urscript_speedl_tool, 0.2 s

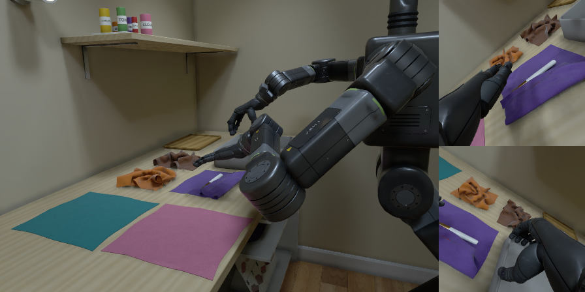R 78 239 1168, -14 99 -9, -90 -9 42, 60, tips 15 9 125, 21 84 126, 4 84 125, -12 85 121, -28 87 110. L 13 336 956, -16 98 15, 85 21 -49, 30, tips 56 -103 74, 27 -143 97, 5 -154 102, -17 -144 97, -40 -123 85. Base. Camera 1191, 0 24 97, 100 2 0

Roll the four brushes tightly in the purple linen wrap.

speedl(in_tool([0.002, 0.000, 0.000, 0.00, 0.00, 0.00]), a=5) # right
rq_move(97) # right
set_thumb([0.000, 0.000, 0.000]) # right
set_index([0.000, 0.000, 0.000]) # right
set_middle([0.000, 0.000, 0.000]) # right
set_ring([0.000, 0.000, 0.000]) # right
set_little([0.000, 0.000, 0.000]) # right
speedl(in_tool([-0.093, -0.030, -0.071, -0.22, 0.06, 0.09]), a=5) # left
rq_move(177) # left
set_thumb([0.000, 0.000, 0.000]) # left
set_index([0.000, 0.000, 0.000]) # left
set_middle([0.000, 0.000, 0.000]) # left
set_ring([0.000, 0.000, 0.000]) # left
set_little([0.000, 0.000, 0.000]) # left
set_base([0.000, 0.000, 0.00])
